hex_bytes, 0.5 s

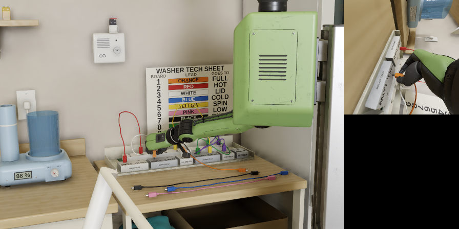R -75 478 1737, -12 57 81, -99 -7 -9, 2, tips 16 34 124, 16 59 125, 7 44 67, -10 42 59. Base. Camera 542, 0 19 98, 100 1 0

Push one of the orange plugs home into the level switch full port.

8177F7812800800800FFF7FD8267F37FF7D77F780180C7E48008007F2800800800
